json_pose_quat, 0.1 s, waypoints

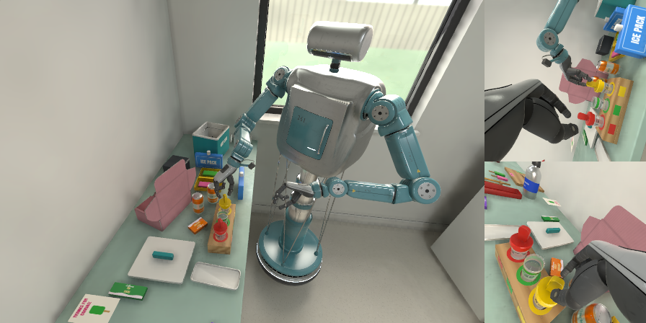R 502 -103 152, 6 20 -98, 96 -27 0, 15, tips 15 25 124, 16 68 125, 7 42 69. L 399 117 209, 68 -17 -71, -29 83 -48, 6, tips 15 -32 124, 16 -62 125, 6 -44 74. Base. Camera 928 489 837, -54 -62 -57, -77 64 4
{"right": {"position": [0.502, -0.103, 0.152], "rotation": [0.061, -0.793, -0.600, -0.083], "gripper": 0.015, "thumb": [0.015, 0.025, 0.124], "index": [0.016, 0.068, 0.125], "middle": [0.007, 0.042, 0.069]}, "left": {"position": [0.399, 0.117, 0.209], "rotation": [0.334, -0.231, 0.896, -0.181], "gripper": 0.006, "thumb": [0.015, -0.032, 0.124], "index": [0.016, -0.062, 0.125], "middle": [0.006, -0.044, 0.074]}, "base": [0.000, 0.000, 0.000]}

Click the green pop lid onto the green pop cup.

{"right": {"position": [0.499, -0.113, 0.217], "rotation": [0.062, -0.793, -0.601, -0.085], "gripper": 0.017, "middle": [0.006, 0.044, 0.073]}, "left": {"position": [0.399, 0.117, 0.207], "rotation": [0.333, -0.230, 0.897, -0.177], "gripper": 0.007, "thumb": [0.015, -0.031, 0.125], "middle": [0.006, -0.043, 0.074]}}
